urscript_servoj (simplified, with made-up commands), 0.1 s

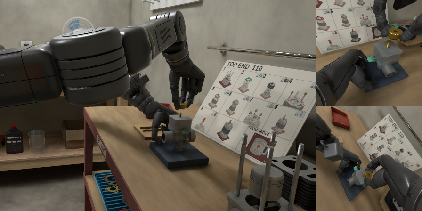R joints 112 17 -84 77 -94 66 -161, 600 34 159, 1 0 -100, 73 69 1, 19, tips 14 29 124, 23 62 125, 5 64 125, -10 43 55, -22 42 51. L joints 86 44 -79 106 49 -53 92, 594 81 30, 11 -57 -81, -98 -18 -1, 39, tips 16 -10 116, 15 -84 117, 6 -44 74, -10 -40 66, -21 -39 59. Torso joints 172. Base. Camera 390 -718 329, 19 96 -22, 98 -18 6
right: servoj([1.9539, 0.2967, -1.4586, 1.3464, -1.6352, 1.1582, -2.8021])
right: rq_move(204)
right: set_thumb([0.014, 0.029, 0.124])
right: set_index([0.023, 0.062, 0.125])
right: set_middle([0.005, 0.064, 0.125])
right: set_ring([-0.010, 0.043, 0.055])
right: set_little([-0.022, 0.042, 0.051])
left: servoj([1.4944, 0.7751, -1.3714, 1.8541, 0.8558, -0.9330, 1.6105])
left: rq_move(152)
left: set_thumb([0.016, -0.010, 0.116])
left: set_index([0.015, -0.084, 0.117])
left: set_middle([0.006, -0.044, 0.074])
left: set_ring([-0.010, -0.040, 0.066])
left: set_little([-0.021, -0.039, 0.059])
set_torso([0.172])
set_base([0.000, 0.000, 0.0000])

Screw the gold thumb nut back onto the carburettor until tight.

right: servoj([1.9482, 0.2875, -1.4603, 1.3400, -1.6389, 1.1531, -2.7765])
right: rq_move(243)
right: set_thumb([0.015, 0.043, 0.120])
right: set_index([0.022, 0.056, 0.123])
right: set_middle([0.006, 0.057, 0.122])
left: servoj([1.4823, 0.7696, -1.3802, 1.8496, 0.8374, -0.9345, 1.6186])
left: rq_move(142)
left: set_thumb([0.010, -0.008, 0.116])
left: set_index([0.013, -0.087, 0.117])
left: set_little([-0.022, -0.039, 0.058])
set_base([0.000, 0.000, -0.0004])
